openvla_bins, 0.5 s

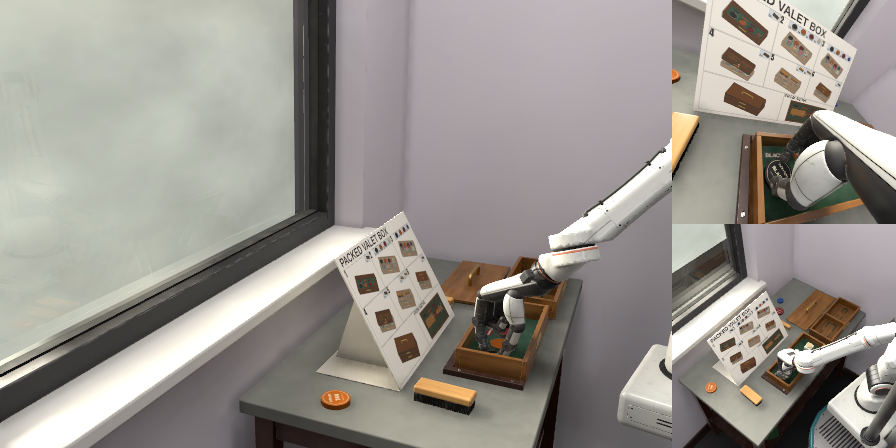R 342 267 1455, -11 97 20, -59 -22 78, 14, tips 21 41 176, 22 92 177, 9 62 105, -14 57 94, -30 56 84. Base. Camera 703, 1 -96 -27

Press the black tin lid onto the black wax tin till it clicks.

129 129 128 128 128 128 35 129 127 128 128 129 129 128 128 128 128 128 128 128 128 128 128 128 128
